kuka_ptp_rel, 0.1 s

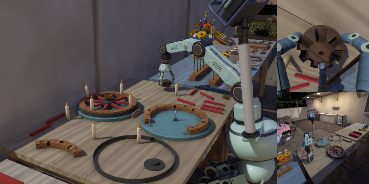R joints 25 43 54 5 72 66, 574 -265 58, 1 0 -100, -2 -100 0, 86, tips 0 -54 147, 42 24 146, -44 25 147. Torso joints 158. Base. Camera -268 1702 753, 45 -83 -34, -88 -48 1

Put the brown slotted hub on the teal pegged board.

PTP_REL {A1 -2.10, A2 -3.39, A3 5.63, A4 -0.84, A5 -2.28, A6 0.73}
GRIP(71.2)
